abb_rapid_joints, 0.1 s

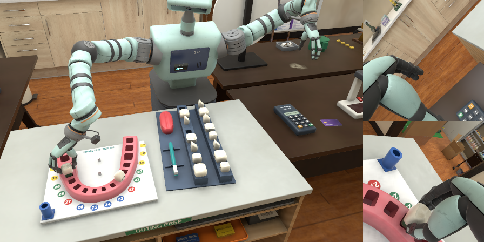R joints 114 77 -120 68 -122 79 -109, 621 -552 77, 1 -1 -100, 28 -96 2, 26, tips 13 20 104, 17 58 105, 3 58 105. L joints 98 124 -54 116 135 -91 51, 417 414 293, 0 0 -100, -100 0 0, 81, tips 13 10 103, 18 -89 104, 3 -90 105. Torso joints 149. Base. Camera 1347 -363 733, -79 21 -58, 26 97 0
T_ROB_R: MoveAbsJ [114.1,76.8,-120.2,67.8,-122.1,78.6,-109.4], vmax, fine, tool0;
T_ROB_R: g_MoveTo 25.7;
T_ROB_R: Set_thumb [13.2,19.9,104.4];
T_ROB_R: Set_index [17.1,58.0,105.2];
T_ROB_R: Set_middle [3.2,58.5,105.2];
T_ROB_L: MoveAbsJ [98.1,124.2,-53.5,116.0,135.4,-91.3,50.6], vmax, fine, tool0;
T_ROB_L: g_MoveTo 80.6;
T_ROB_L: Set_thumb [12.7,10.3,103.3];
T_ROB_L: Set_index [17.8,-89.0,104.3];
T_ROB_L: Set_middle [3.5,-89.5,105.2];
Set_torso [148.8];
Set_base [0.0,0.0,0.0];

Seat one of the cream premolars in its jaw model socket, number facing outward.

T_ROB_R: MoveAbsJ [112.2,76.5,-119.8,67.9,-122.1,77.1,-107.7], vmax, fine, tool0;
T_ROB_R: g_MoveTo 11.2;
T_ROB_R: Set_thumb [14.5,40.9,98.3];
T_ROB_R: Set_index [16.7,44.8,101.4];
T_ROB_R: Set_middle [4.0,51.0,103.2];
T_ROB_L: MoveAbsJ [98.0,124.0,-53.4,115.9,135.4,-91.4,50.9], vmax, fine, tool0;
